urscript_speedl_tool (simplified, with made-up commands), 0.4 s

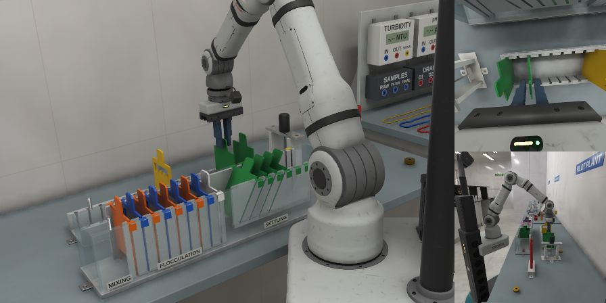R -42 479 1371, 0 100 0, -83 0 -55, 17. Base. Camera 1422, -2 35 94, 100 7 0

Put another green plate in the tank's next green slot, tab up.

speedl(in_tool([0.000, 0.000, 0.000, 0.00, 0.00, 0.00]), a=5)
rq_move(255)
set_base([0.000, 0.000, 0.000])
